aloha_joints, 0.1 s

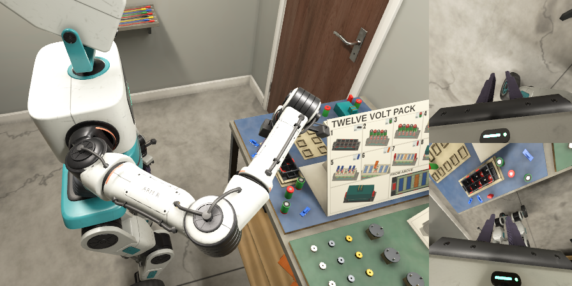R joints 101 53 -86 91 114 -96 76, 462 -233 1035, -10 29 -95, -58 -79 -18, 32. L joints 0 36 -76 57 -159 23 -87, 110 330 369, 0 1 -100, 57 -82 -1, 30. Torso joints 348. Base. Camera 181 -690 1672, 20 64 -74, 95 -30 0
[-0.006, 0.635, -1.322, 0.993, -2.768, 0.403, -1.517, 0.23, 1.766, 0.924, -1.505, 1.584, 1.993, -1.677, 1.332, 0.25, 0.348, 0.000, 0.000, 0.000]

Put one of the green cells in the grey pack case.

[-0.006, 0.636, -1.321, 0.998, -2.770, 0.406, -1.516, 0.23, 1.873, 0.857, -1.620, 1.566, 1.968, -1.666, 1.398, 0.25, 0.348, 0.000, 0.000, 0.000]
